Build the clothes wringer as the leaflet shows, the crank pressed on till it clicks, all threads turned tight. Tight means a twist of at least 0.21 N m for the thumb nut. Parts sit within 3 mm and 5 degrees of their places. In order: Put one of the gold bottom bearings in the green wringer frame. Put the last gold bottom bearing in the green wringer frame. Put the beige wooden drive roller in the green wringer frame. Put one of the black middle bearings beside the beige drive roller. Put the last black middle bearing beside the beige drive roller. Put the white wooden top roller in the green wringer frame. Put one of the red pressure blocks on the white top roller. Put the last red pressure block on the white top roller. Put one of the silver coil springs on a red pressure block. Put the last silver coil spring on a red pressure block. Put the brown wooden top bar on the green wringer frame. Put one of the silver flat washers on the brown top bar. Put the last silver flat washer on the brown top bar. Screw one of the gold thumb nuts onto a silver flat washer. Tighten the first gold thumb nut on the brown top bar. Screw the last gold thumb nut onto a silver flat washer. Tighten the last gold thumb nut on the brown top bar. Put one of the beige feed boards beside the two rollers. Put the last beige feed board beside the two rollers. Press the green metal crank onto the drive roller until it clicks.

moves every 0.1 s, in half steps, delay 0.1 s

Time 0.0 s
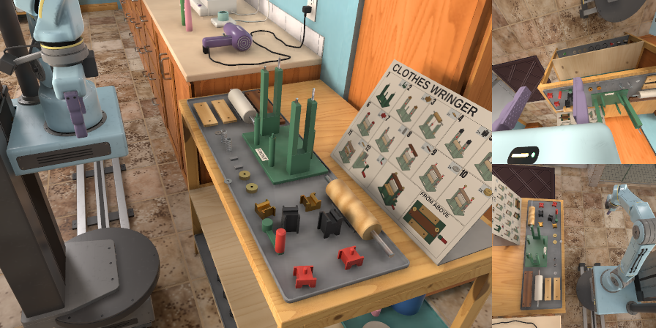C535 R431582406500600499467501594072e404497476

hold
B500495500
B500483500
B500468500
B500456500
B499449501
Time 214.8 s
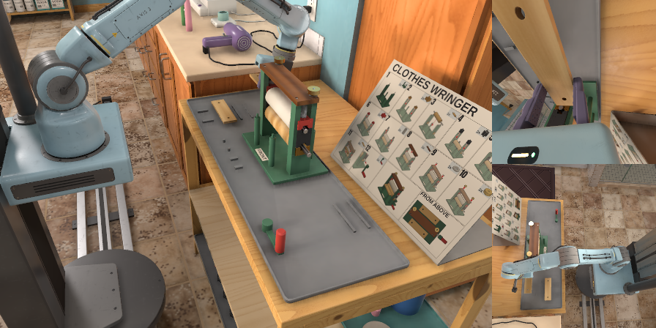C535 R527631539477597491592525532043e472547513

R562486448499500504500
R549494424498500506500
R540498409498500506500
R536500404498500506500
R535500398
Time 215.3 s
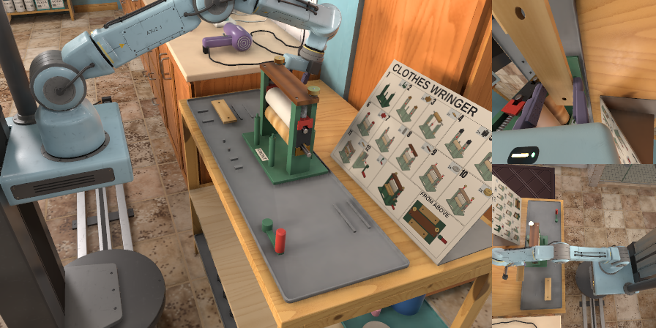C535 R543627523472595490590530531043e482559505

R535500398498500503500
R532500399497500505500
R529502401498500506500
R516502409498500506500
R498504424
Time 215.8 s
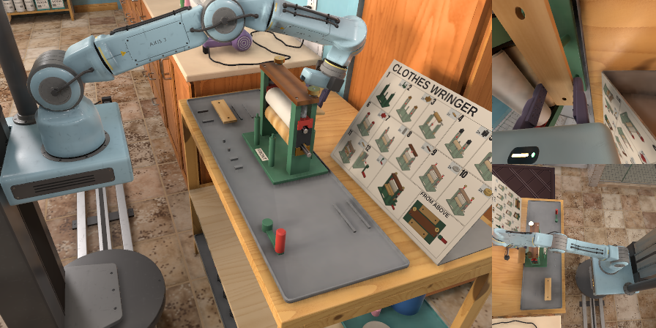C535 R553627493467594488588535531043e490567488

R494504455499500502500
R497500483
hold
R499500502
hold
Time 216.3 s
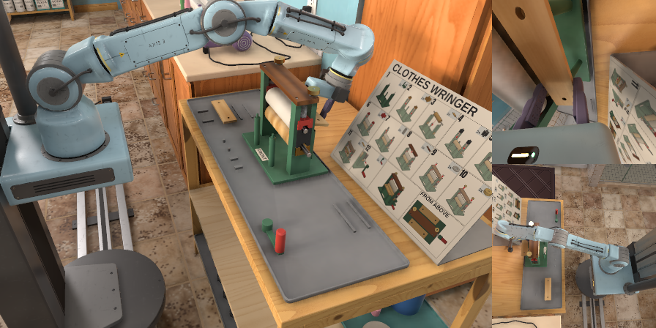C535 R552628485465593487588537531043e490565485

hold
R498502499
R497502498499500502500
R492504497499502502500
R489508498
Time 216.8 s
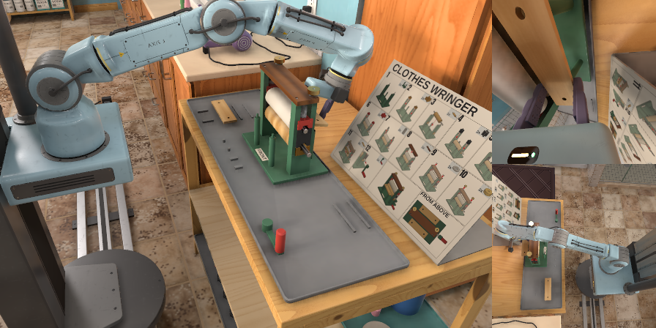C535 R551628485465593487588537530043e490564485

R488506497
R492504497
R497504498
R498508499
R498508499
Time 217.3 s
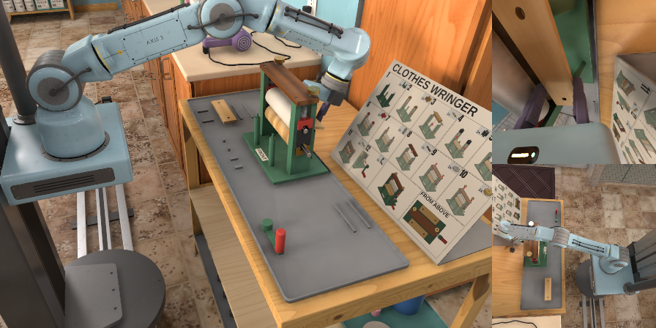C535 R549630484465593487588537530043e489562485

R498508499
R500508500
R498508499e503502492
hold
hold
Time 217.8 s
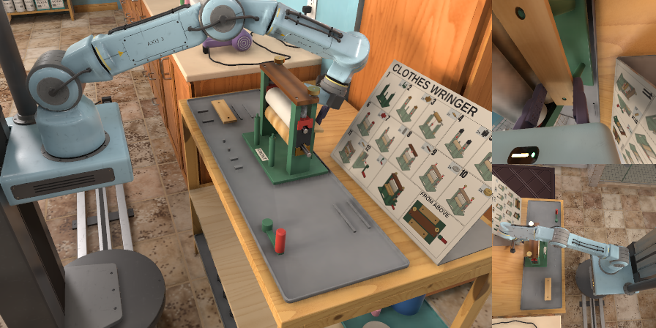C535 R549632484465593487588537530043e489562485

R500502500500500500510
R500502500500500500507
R498500499
hold
hold
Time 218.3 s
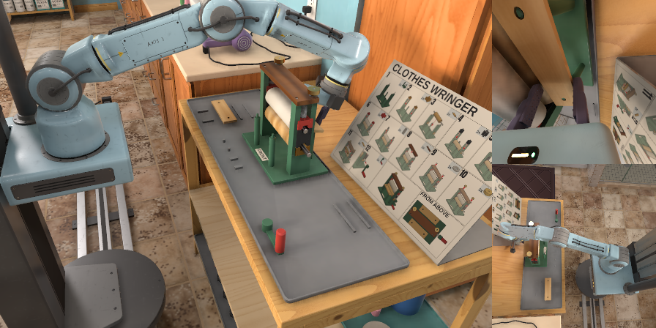C535 R549632484465593487588537530050e489562484

hold
hold
R502500501
R503500502
R509492504
R517480507501500496500
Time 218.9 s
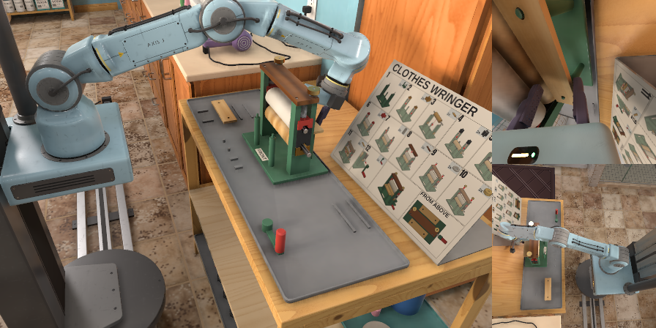C535 R550632484465593487588537530050e489563484

R539472521506500480500
R558470542511500466500
R540476569511500469500
R502488593508500481500
R476494607503500488500
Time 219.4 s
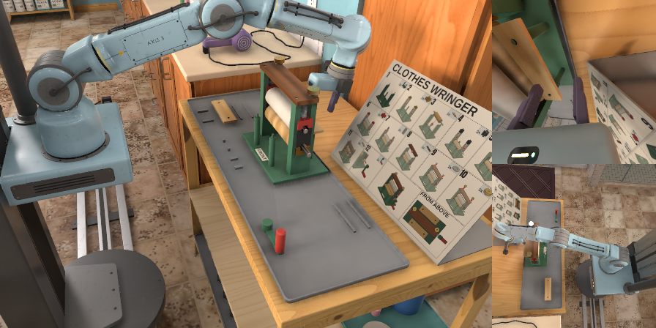C535 R558626498485599494594516531050e487559489

R469500607502500489500
R466500603504500491500
R465500605504500491500
R464500603504500491500
R461502600504500491500
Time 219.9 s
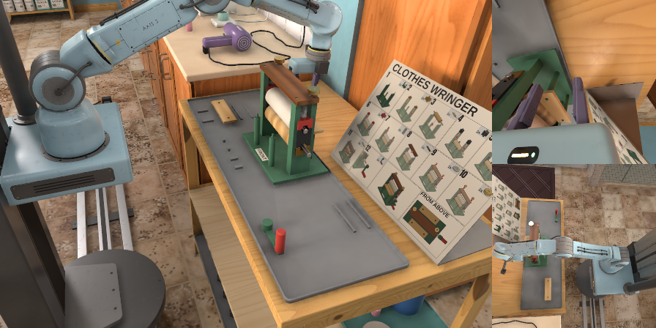C535 R550626524493600497595507532050e480551501

R454506582504500491500
R443514563504500491500
R429522537504498491500
R416530513504498491500e456440504
R408534500503500492500e455442499
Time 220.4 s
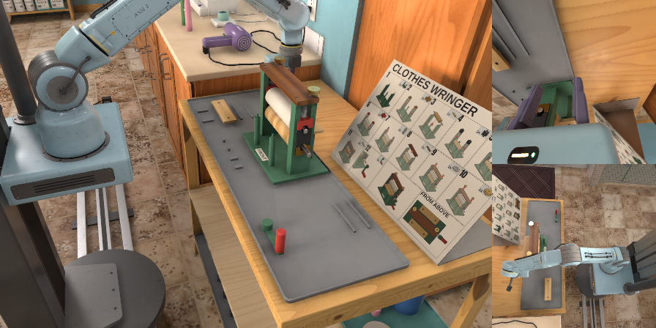C535 R535630541502600500595497532050e470541511

R401536496503500492500
R401538493504500491500
R400540490502500489500
R402538491501500491500
R405536494503498492500
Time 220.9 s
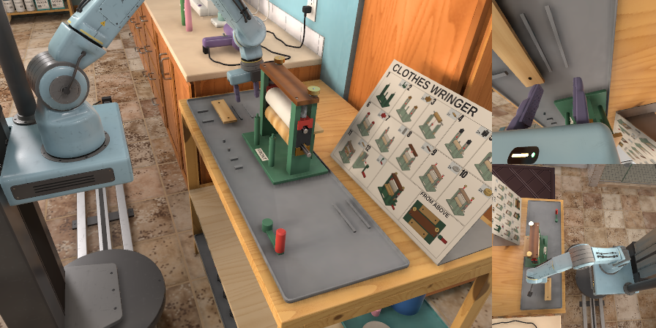C535 R508640540512599503594488532050e457528513

R430528493502500494500
R453520495502500497500
R474510499501500498500
hold
hold
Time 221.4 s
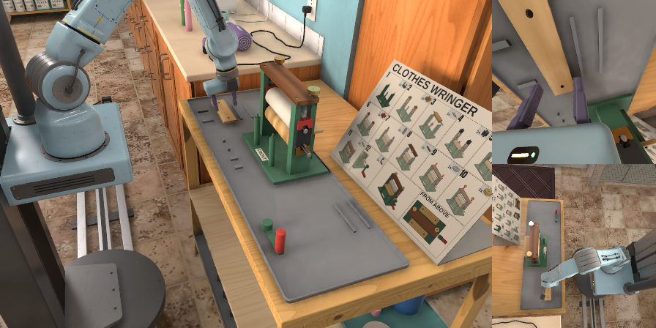C535 R494646539516599505593483532050e450525517

hold
R500518500
R499534502
R501534503
R500522500
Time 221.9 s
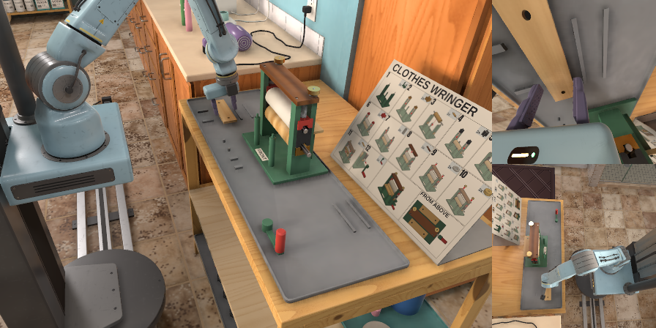C535 R494651539516599505593484532050e452527518

R501514498
R500510500500500500485
hold
R498500499
R498500499
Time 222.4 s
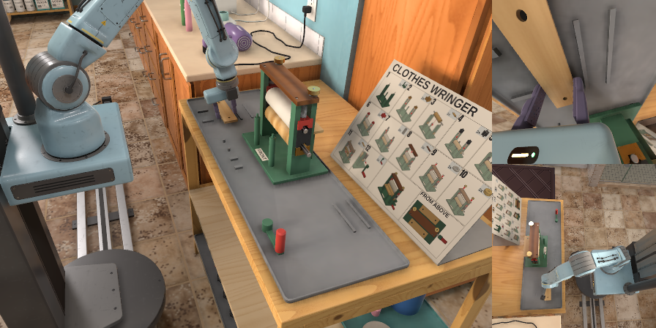C535 R494653539516599505593483532044e454530519

hold
hold
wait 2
R501482498
R501462491
R506454466501500498500
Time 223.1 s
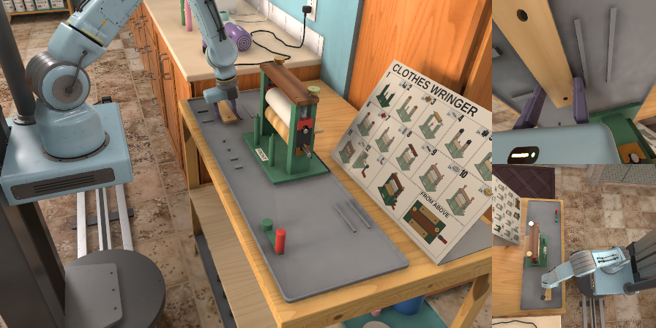C535 R494652539516599505593483532043e453529519

R514456437501500496500
R517458415502500494500
R518460406503500492500
R517462403503500492500
R517464403503500492500
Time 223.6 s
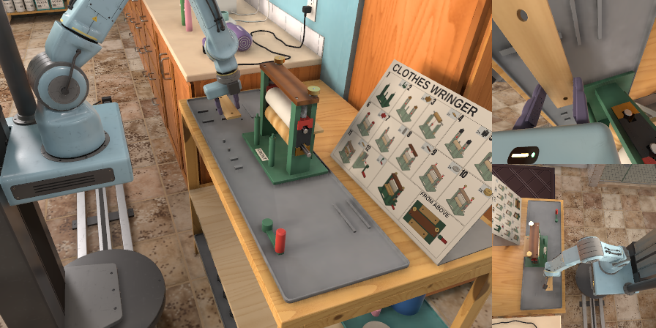C535 R497640522521598507592478532043e451518503

R517462403503500492500
R519462404503500492500
R518464406503500492500
R521464405503500492500
R529466411503500492500
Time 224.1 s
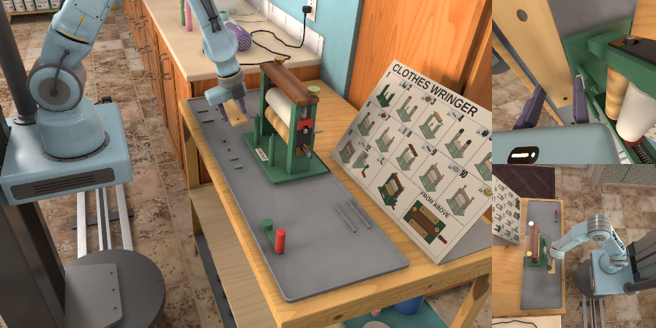C535 R502630495528596509590471531043e449510479

R541472422503500492500
R560484439503500492500
R574492456503500492500e528520449
R562498472e526520465
R543500483501502496500e518516481
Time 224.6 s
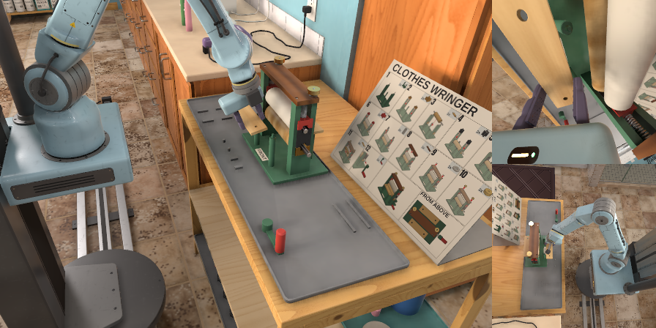C535 R515624476534593512588464531043e450510460

R522500493e508508491
Re501502498
hold
hold
R503502502
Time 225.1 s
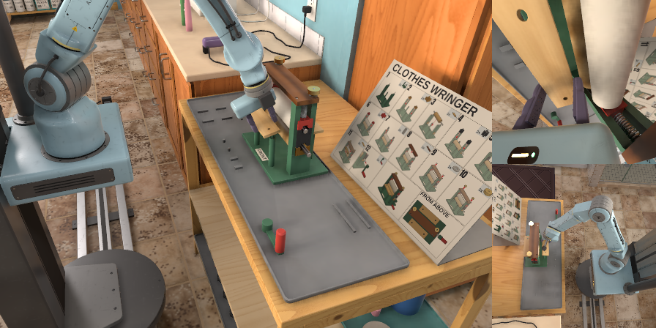C535 R521624474536592512588462530043e453512458

R505504503
R509506504501502498500
R511508505
R508508503501502498500
R503508502
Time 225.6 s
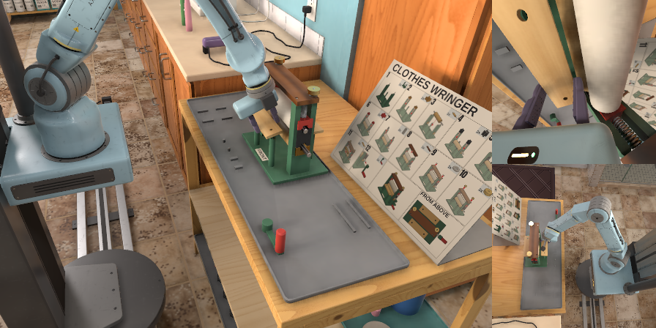C535 R523625475537592512588461529043e454514458

R500506500
R502508501
R500510500
R500508500
R500504500
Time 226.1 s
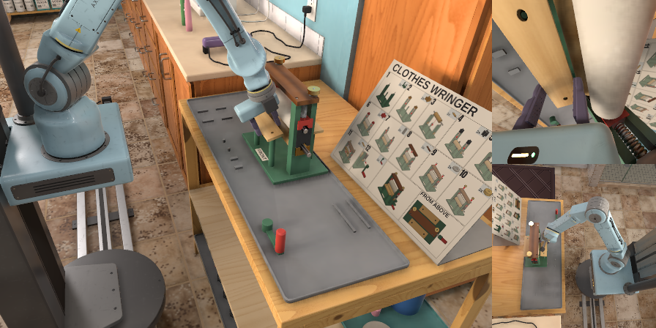C535 R523627475538592512587461528043e456515459

hold
hold
R500502500500500500510
R500502500500500500507
hold
hold
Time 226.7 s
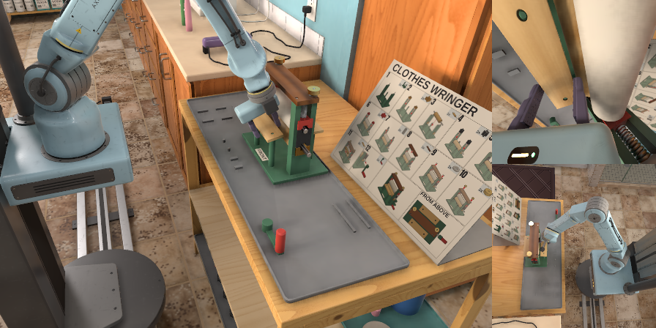C535 R523628475538592512587460528053e457515458

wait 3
R500498500
R494490498501500503500
R483480496498500506500
R465474484492496516500
R445472470482486526500
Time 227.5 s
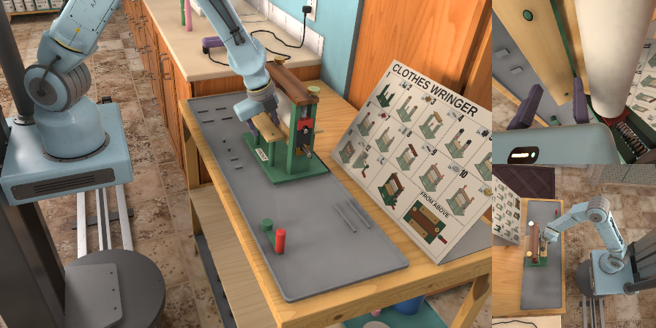C535 R522626474536593512588462528050e455514458

R450480456474470528484
R474490449470448516500
R495498443467434506500
R499500441467432502500
R499502444467432502500
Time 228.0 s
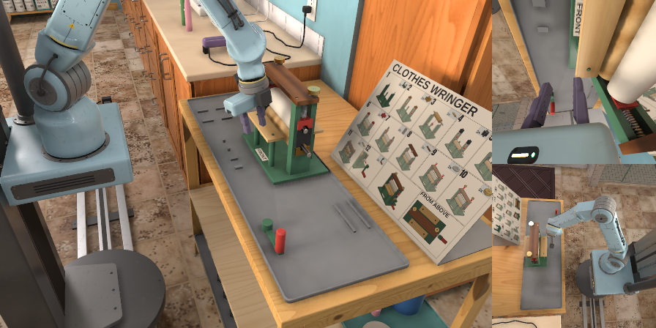C535 R513622463519598497576488564034e450510459

R501506445468432505500
R500512450467432509500
R500518450466432511500
R499524451467432514500
R498528453468434515500
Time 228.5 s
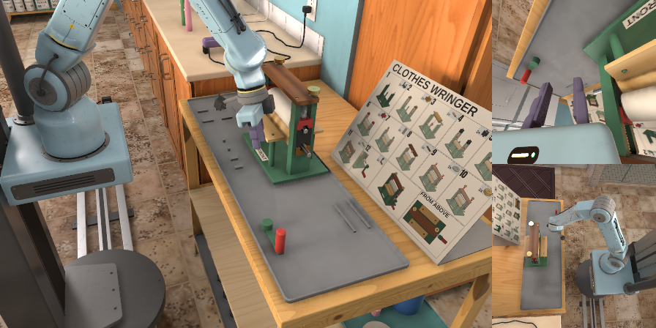C535 R513624448520596480521516596034e451511458

R498528453467434516500
R500526454466436518500
R500526454465438522500e528522509
R501528452466438525500e530524506
R499526451466438528500e533524512
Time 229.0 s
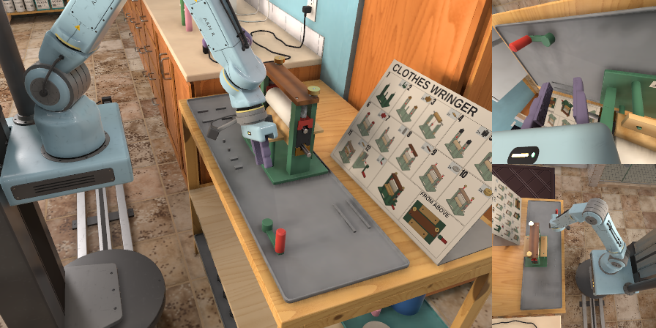C535 R512631436521590463458543580034e458516461

R500526454465438530500e533526520
R500526454467440531500
R499526451466442532500
R499526451466444535500
R500526454467446538500
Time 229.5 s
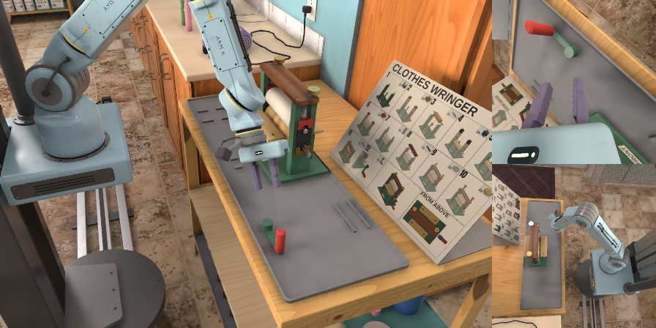C535 R512639422522583448413540527034e467524464

R500524454467446538500
R500524457467448538500
R499520463471458531500
R500514476481470521500
R500506486489484512500
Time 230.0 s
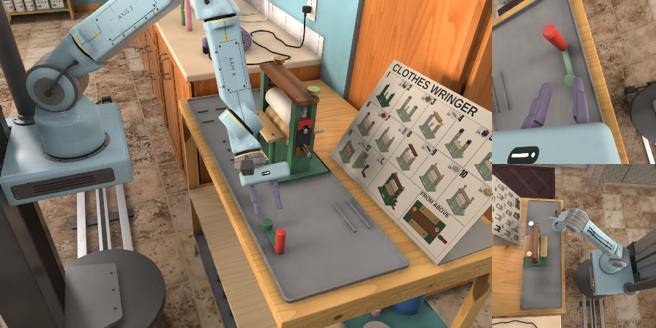C535 R512645410523573435404507474034e476535469

hold
R500502500
R497500501500500500500
R500500500
hold
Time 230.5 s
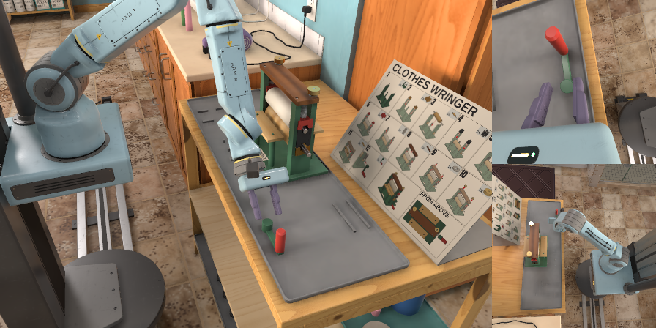C535 R512646409524571433406501467034e477536469

hold
R500514500
R502528501500498500500
R503532499
R503528499
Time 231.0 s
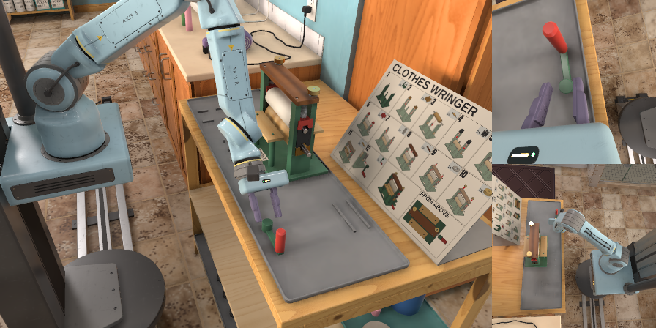C535 R512649409524571433406500467034e479539468

R502522501
R502514501500498500481
R502506501
hold
R502500501
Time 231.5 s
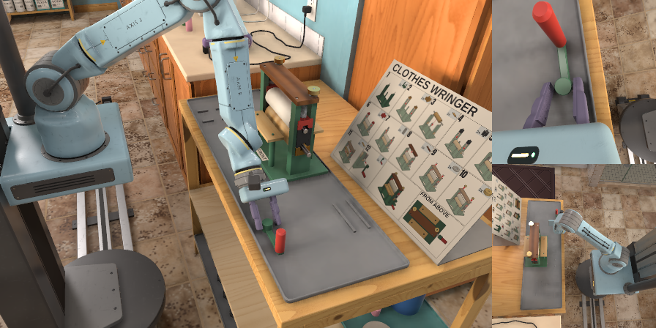C535 R513654409525571434406500466028e481543467

hold
hold
hold
R500500500500500500490
hold
hold
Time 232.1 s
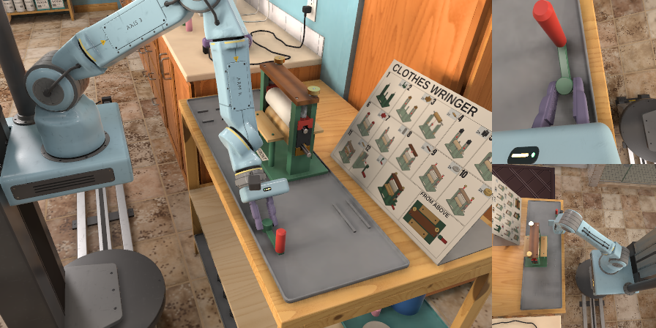C535 R513654409525571434406500466023e481543467

R500484500
R500468500
R504468505506502502500
R507478512514502505500
R507482514515500506500e488482525
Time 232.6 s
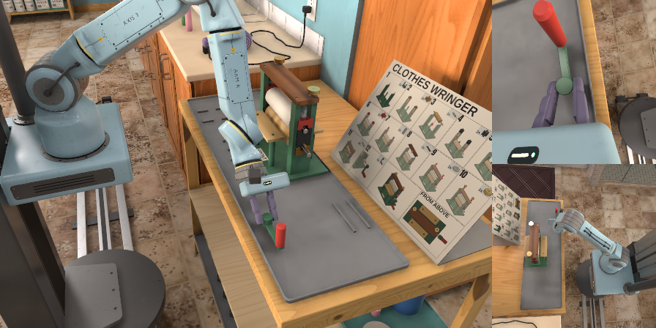C535 R513649409524572435406501466023e479539468

R505482513515500506500e490486529
R509482516515500506500e489484517
R510486514515500506500e486480488
R509490516515500506500e483476462
R507494514517500507500e480476440
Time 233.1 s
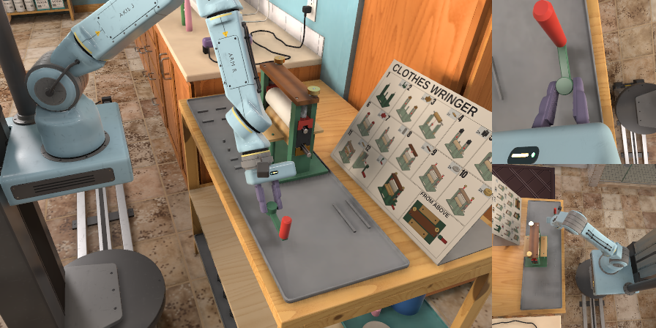C535 R516645413520582446406501466023e475534471

R507494514518500505500e476476428
R507492514518500505500e476480428
R507492514515500506500
R509492516515500506500
R509492516517500507500
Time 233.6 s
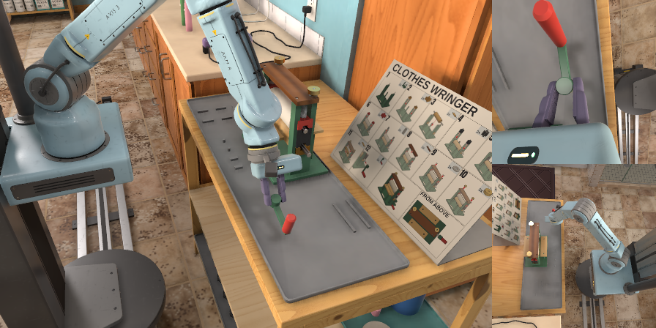C535 R518643417515590460406501466023e470528454

R511488522526500508500
R516486533535500512500
R519482537541500514500
R524478543546500517500
R530474552559502520500
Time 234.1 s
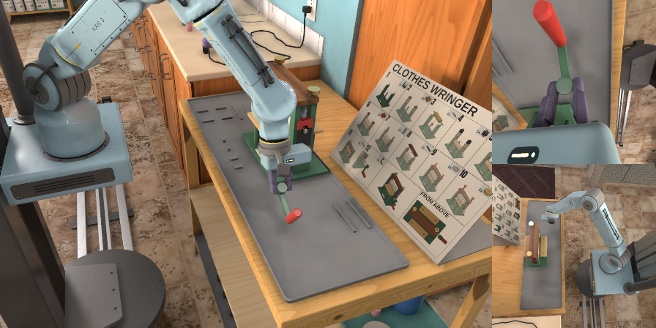C535 R522639425505599489406501467023e463530430

R541478557566502523500
R550486551568500524500
R556494545568500524500
R555496540564502524500
R545498533554502520500
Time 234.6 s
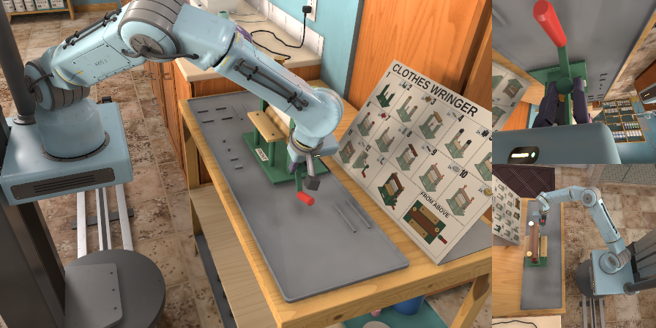C535 R533635438486590542406501467023e468550415

R532500524537500513500
R517502514520500509500
hold
hold
hold
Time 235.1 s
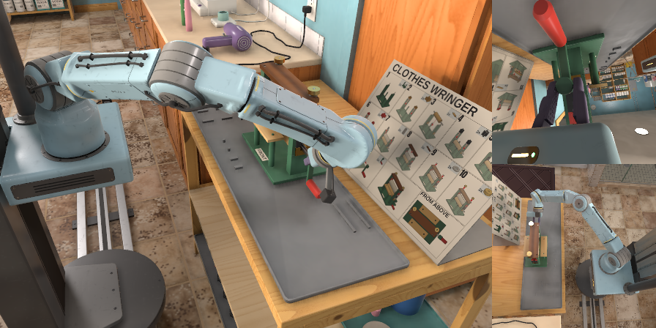C535 R540634443477571567405500468023e476568415

R499500502
hold
R498500506
R497500508501498498500
R496500509
